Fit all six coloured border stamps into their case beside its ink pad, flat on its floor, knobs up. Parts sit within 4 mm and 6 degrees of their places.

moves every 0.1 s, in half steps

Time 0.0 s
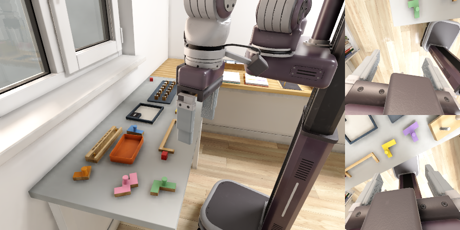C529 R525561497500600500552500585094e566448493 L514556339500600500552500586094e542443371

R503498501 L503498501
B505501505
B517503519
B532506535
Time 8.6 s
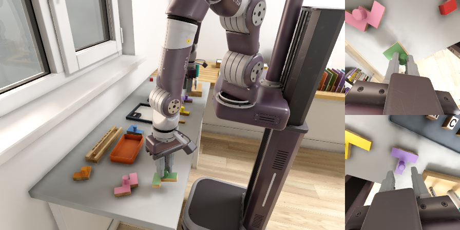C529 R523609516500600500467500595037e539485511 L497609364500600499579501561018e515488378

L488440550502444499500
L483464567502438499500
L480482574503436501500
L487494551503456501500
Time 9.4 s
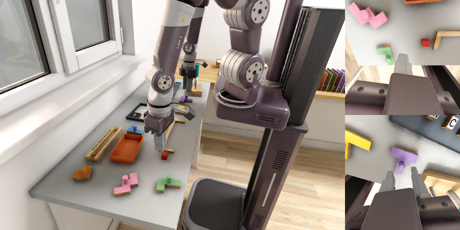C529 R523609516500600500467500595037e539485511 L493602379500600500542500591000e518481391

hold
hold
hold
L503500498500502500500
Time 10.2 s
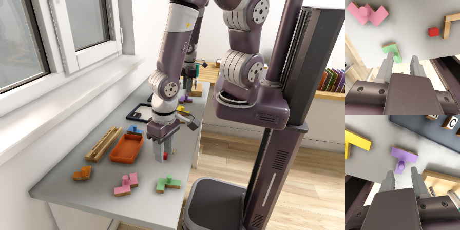C529 R523609516500600500467500595037e539485511 L497605372500600500561500579038e518482386

L525520464498546501500
L521520469500542500500
L518514475500534500500
L513510483498524501500
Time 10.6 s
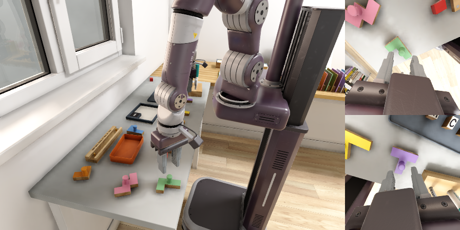C529 R523609516500600500467500595037e539485511 L500609365500600501581500558038e518485380

L506504491497512499500
hold
hold
L501502502
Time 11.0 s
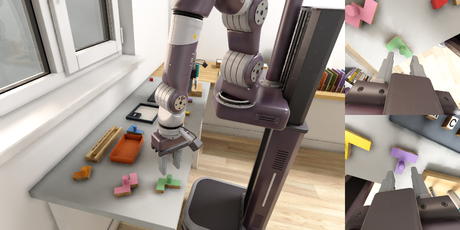C529 R523609516500600500467500595037e539485511 L501609364500600500583500556038e518486379

L501520502
L502540503
L502546503
L500542500
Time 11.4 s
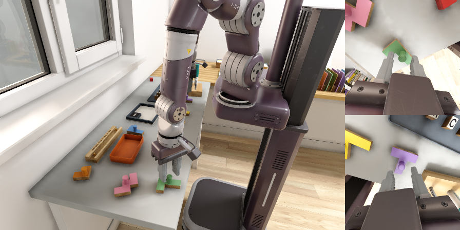C529 R523609516500600500467500595037e539485511 L501618365501600500583500556038e514492376

L503530501
L503516501
L503506501
hold
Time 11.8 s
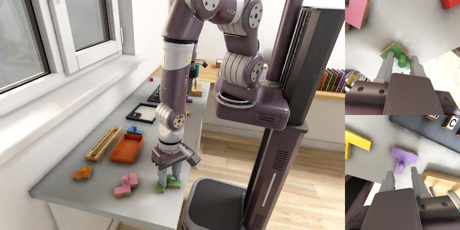C529 R523609516500600500467500595037e539485511 L501622365500600500583500556038e511496374

hold
L503498501501500502462
hold
hold
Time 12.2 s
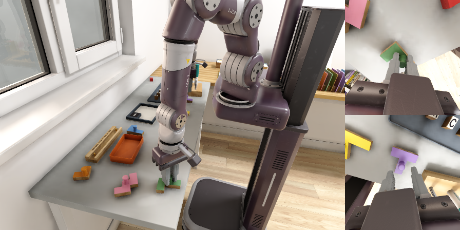C529 R523609516500600500467500595037e539485511 L501622365500600500583500556016e512496374

L501498502
L501494502
L501472502
L502446503500498500500
L499426514500480500500
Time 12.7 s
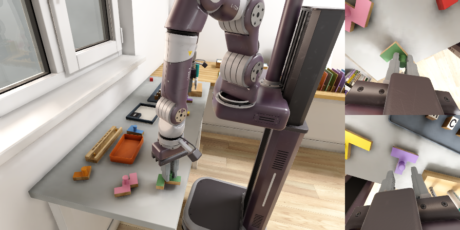C529 R523609516500600500467500595037e539485511 L501616365499600500583500556016e515491376

L493420530500460500500
L486438549502446499500
L481462564502438499500
L477482573502436499500
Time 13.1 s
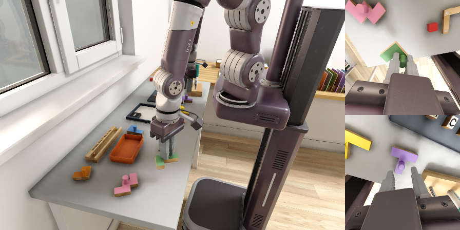C529 R523609516500600500467500595037e539485511 L498603375500600499556501583016e520481388

L477494577503436501500
L476498579503436501500
L477500580503436501500
L477500580503436501500
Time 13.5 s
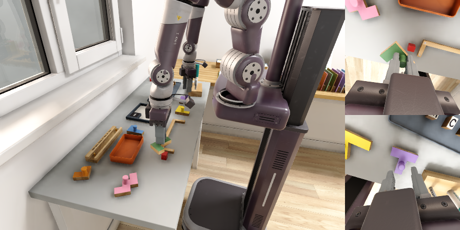C529 R523609516500600500467500595037e539485511 L492602391501600499510501599016e517480398

L477498580503436501500
L476498579504436502500
L477500577504436502500
L478500579503436501500
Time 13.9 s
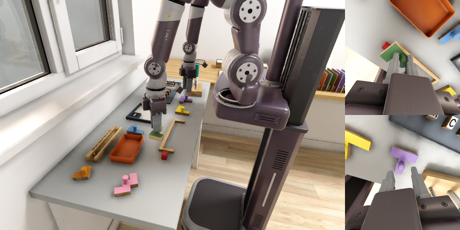C529 R523609517500600500467500595037e539485511 L487602408500600500462500593016e514480408

L477498580503436501500
L476498579503436501500
L477498577503434501500
L478498579503434501500
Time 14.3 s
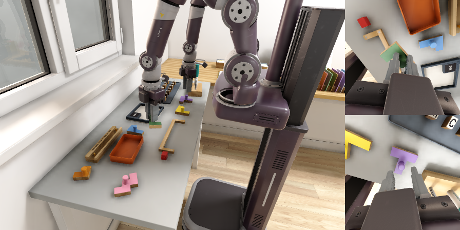C529 R523609517500600500467500595037e539485511 L482602425500600500423500564016e512482418

L477498580503436501500
L477502577503436501500
L477508577502436499500
L478516575502436499500
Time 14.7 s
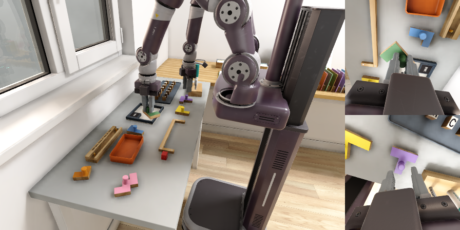C529 R523609517500600500467500595037e539485511 L476603442500600500402500520016e509486428

L479524572501436502500
L480528566501440502500
L482528558503446501500
L488524545503456501500
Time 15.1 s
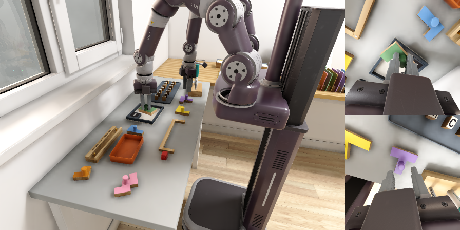C529 R523609517500600500467500595037e539485511 L472609457500600500403500475016e505493437

L491518531501468502500
L496510517501484502500
hold
hold
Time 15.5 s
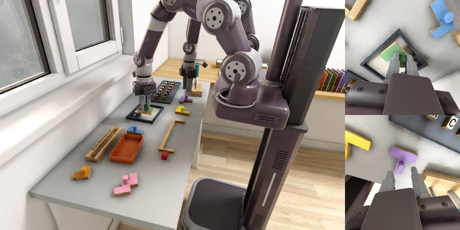C529 R523609517500600500467500595037e539485511 L471612461500600500408500462016e504496440

hold
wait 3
L501498497
hold
hold
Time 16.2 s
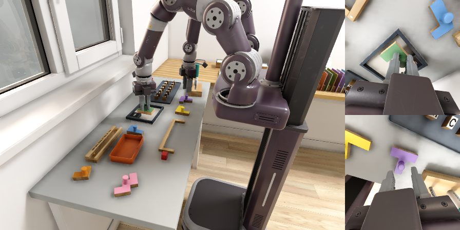C529 R523609517500600500467500595037e539485511 L470612461500600500408500462016e504496440

hold
L502500496500498500500
L503500493500496500500
L504502491500494500500
L503506493
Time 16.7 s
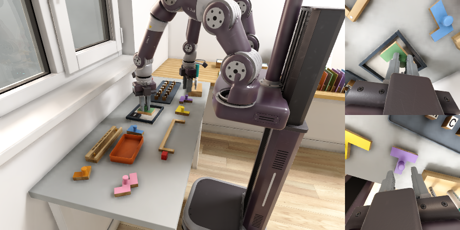C529 R523609517500600500467500595037e539485511 L471612460500600500409500459016e504496440

L501508497
L500510500
L502510499
L502510499
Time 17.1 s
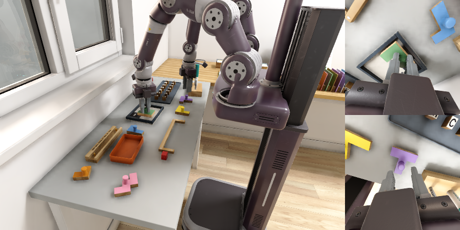C529 R523609517500600500467500595037e539485511 L471614460500600500409500459016e503498440

L502508499
L502508499
L502510499
L502510499
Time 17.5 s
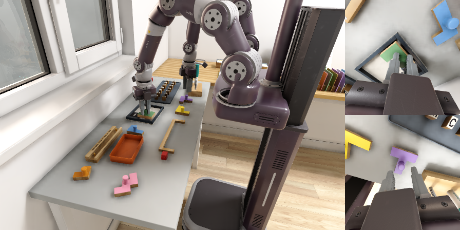C529 R523609517500600500467500595037e539485511 L471617460500600500409500459016e502500441

L502508499
L502506499
L502506499
L502506496
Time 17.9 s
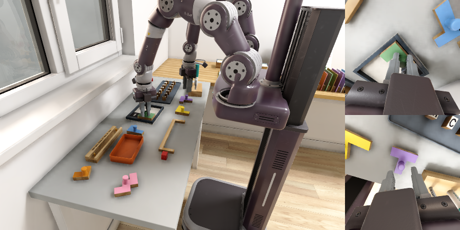C529 R523609517500600500467500595037e539485511 L471619460500600500409500459016e501501441

L502508496
L501508497
L501504497
hold
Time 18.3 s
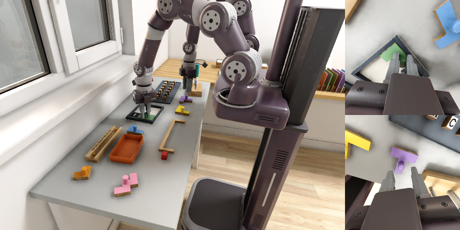C529 R523609517500600500467500595037e539485511 L471621459500600500409500459016e500502441

hold
L502500499500500500522
hold
hold
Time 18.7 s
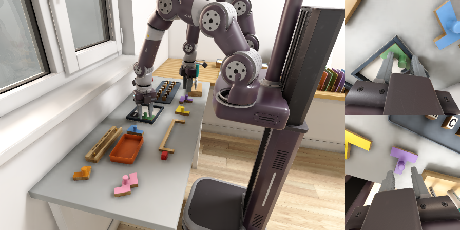C529 R523609517500600500467500595037e539485511 L471621459500600500409500459038e500503441

hold
L502488499
L502466499
L499446491500506500500
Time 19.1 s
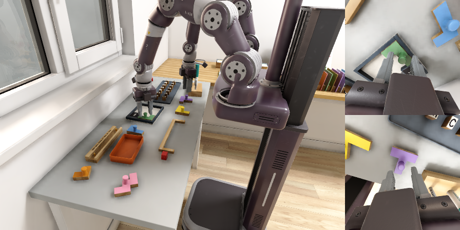C529 R523609517500600500467500595037e539485511 L471616459500600500409500459038e501500440

L494436475500516500500
L489444455500528500500
L482466433500542500500
L476488423497548499500
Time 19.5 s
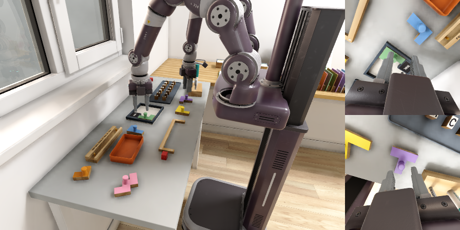C529 R523609517500600500467500595037e539485511 L467606448500600501401500484038e504492432

L474504424497546499500
L480512437500540500500
L487512452498530501500
L492510468498518501500
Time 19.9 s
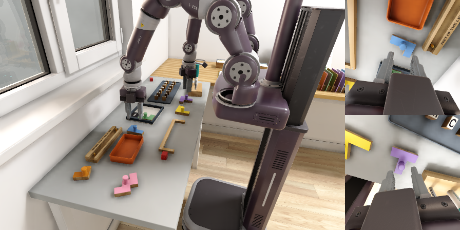C529 R523609517500600500467500595037e539485511 L463609435500600500401500510038e500493425

L498504485498508501500
hold
L503498501500500500500
hold
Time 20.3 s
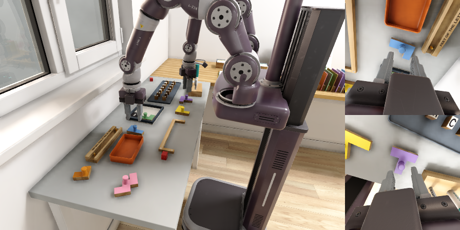C529 R523609517500600500467500595037e539485511 L463609434500600500401500513038e499493424

hold
L502520496500498500500
L504542491500496500500
L503550493
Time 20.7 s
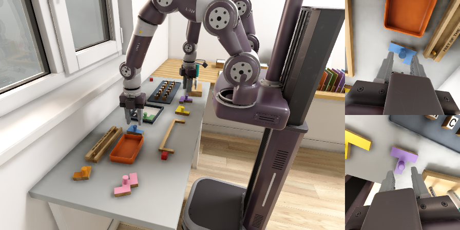C529 R523609517500600500467500595037e539485511 L463615433500600500401500511038e497496424

L502544496
L502532499
L503518501
L503506501
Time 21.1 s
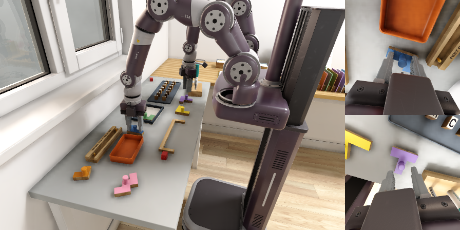C529 R523609517500600500467500595037e539485511 L463622433500600500401500511038e494502425

hold
hold
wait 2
L502498499500500500462
hold
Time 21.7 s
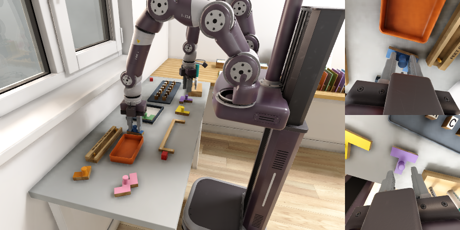C529 R523609517500600500467500595037e539485511 L463622433500600500401500511017e494502425

hold
hold
L502484499
L502456499
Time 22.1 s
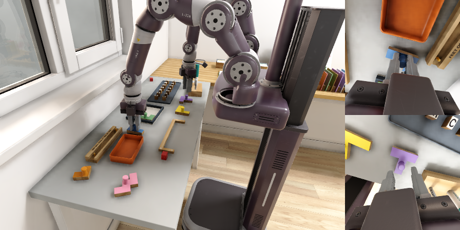C529 R523609517500600500467500595037e539485511 L463619433500600500401500511016e494501425

L501432509500514500500
L501418525500536500500
L501428544500554500500
L499452567500564500500
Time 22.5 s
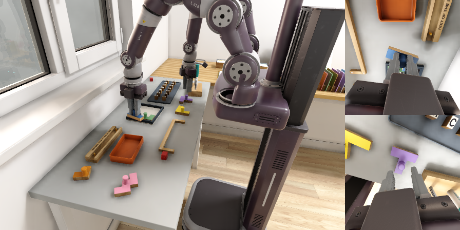C529 R523609516500600500467500595037e539485511 L463604440499600500408499540016e502491426

L496476580499566498500
L495490588499566498500
L496498589502566499500
L498500588503568501500
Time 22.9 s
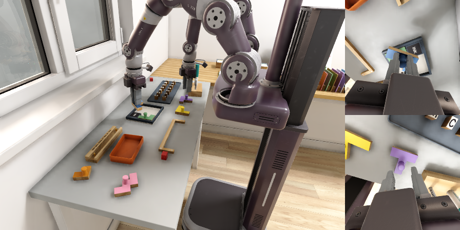C529 R523609517500600500467500595037e539485511 L462602459500600499440501580016e503493435

L497504586503568501500
L497510586501566502500
L497516582501564502500
L497520575502560499500
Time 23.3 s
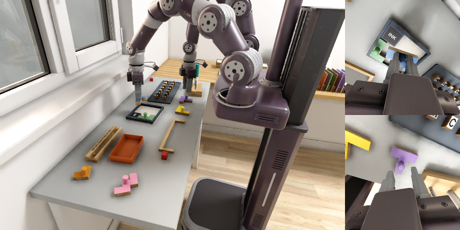C529 R523609517500600500467500595037e539485511 L461605478500600499485501599016e502500446

L498520562502550499500
L501516547503538501500
L501510528501524502500
L501504509501510502500
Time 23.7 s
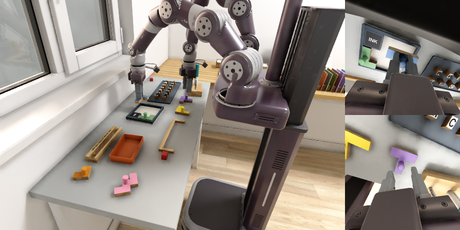C529 R523609517500600500467500595037e539485511 L460608487500600500510500599016e502507452

hold
L502498499
hold
L500506500
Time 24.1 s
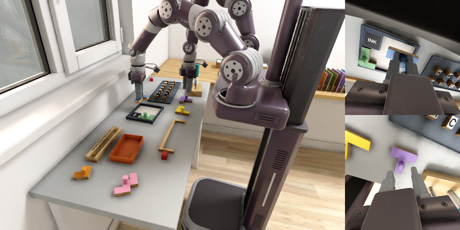C529 R523609517500600500467500595037e539485511 L460608487500600500510500599016e502507452

L499518498
L499528498
L500536500500502500500
L502534499
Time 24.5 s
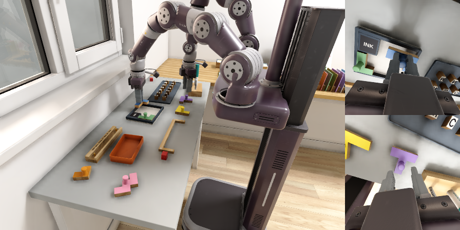C529 R523609517500600500467500595037e539485511 L460616487500600500511500599016e500511454

L502522499
L502514499
L500510500
L498510501
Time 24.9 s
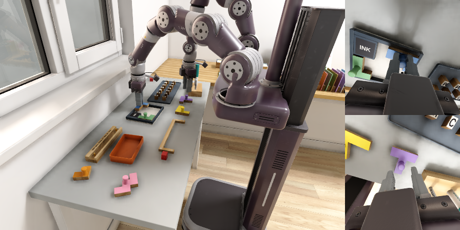C529 R523609517500600500467500595037e539485511 L460619487500600500511500599016e499514454

L499510503
L501506502
hold
hold
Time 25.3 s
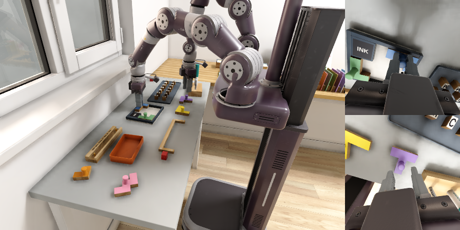C529 R523609517500600500467500595037e539485511 L460621488500600500511500599016e499516455

L502498499500500500522
hold
hold
hold
R502502499 L501494497
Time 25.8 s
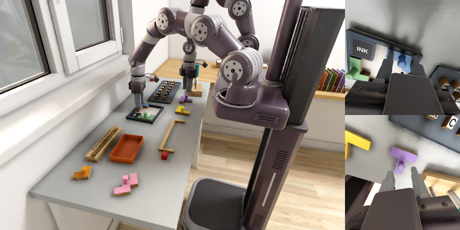C529 R523609517500600500467500595037e539485511 L460621488500600500511500599038e499516455

R502520496 L501472497
R501538494 L501448494
R500544496 L504436472
R501542497 L505438443
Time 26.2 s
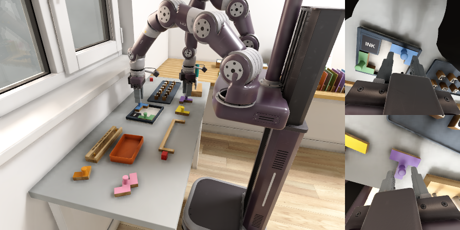C529 R523617516500600500467500595037e534491512 L460611485500600500511500599038e501508452

R501530497e470528509 L507460416e506468475
R501516497e476516508 L506484400
R502506499e489508505 L508494394
L509498393
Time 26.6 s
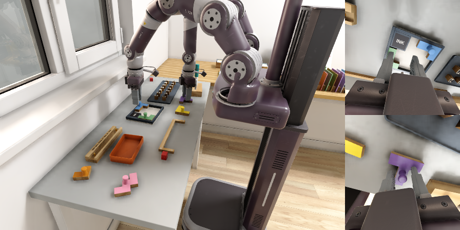C529 R523622516500600500467500595037e529495514 L461606465500600501511499599038e502498440

L509500393
L509500393
L508500394
L508500394
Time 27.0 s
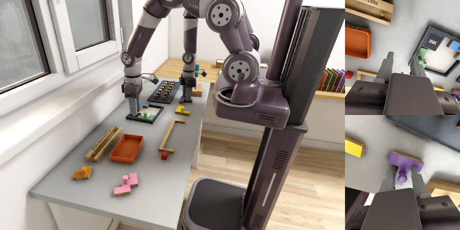C529 R523621516500600500467500595037e529495514 L462606442500600501511499599038e501493427

L509500393
L509498393
L509498393
L509500393
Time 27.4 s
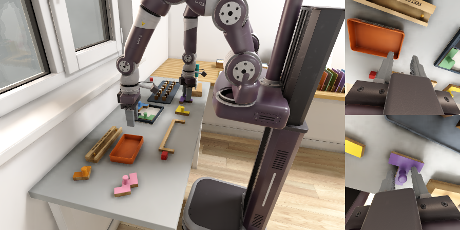C529 R523621516500600500467500595037e529495514 L464606419500600501511499599038e502490414

L508500394
L508500394
L509500393
L509500393
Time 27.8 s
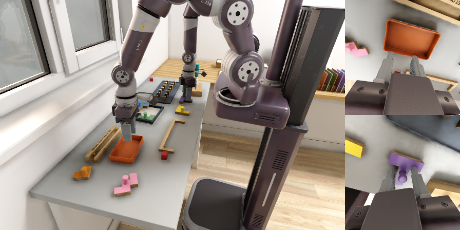C529 R523621516500600500467500595037e529495514 L465606396500600501511499599038e502490401

L508500394
L509504396
L507508401
L508510410
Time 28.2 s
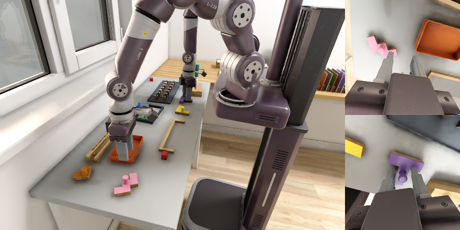C529 R523621516500600500467500595037e529495514 L466607374500600501511499599038e502492388

L508510429
L506508452
L503504475
L502500492498498501500
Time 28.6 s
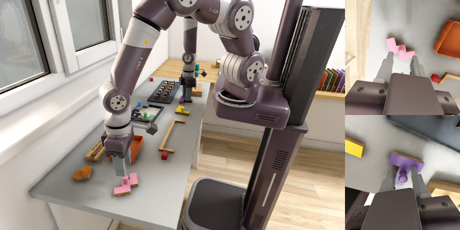C529 R523621516500600500467500595037e529495514 L467609363500600501511499599038e502495381

L503498501498498501500
hold
R503500501500500500463 L503498501
hold
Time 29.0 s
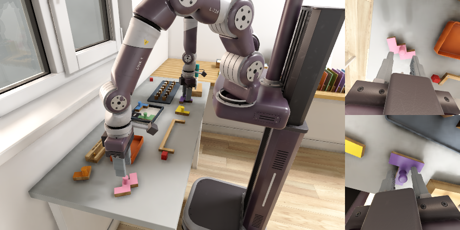C529 R523622516500600500467500595030e529495514 L467609363500600500510500599038e502495381

R500498500
hold
R503494501
R503470501
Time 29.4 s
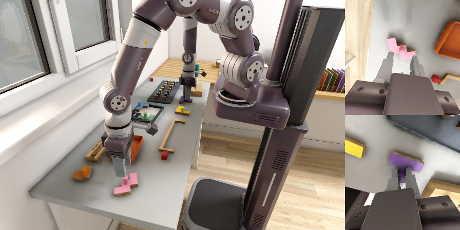C529 R523621516500600500467500595016e529495514 L467609363500600500510500599038e502495381

R499444498500496500500
R484424489500480500500
R465418477500462500500
R440442460499446498500
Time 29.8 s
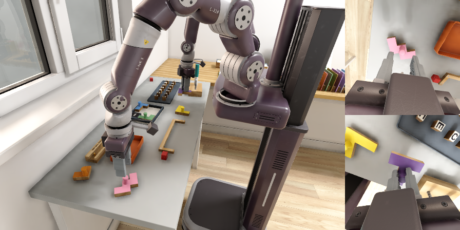C529 R519606513499600501454499589016e538482508 L467609363500600500510500599038e502495381

R418472447499438498500
R409490441500436500500
R408498439498436501500
R408500439498436501500
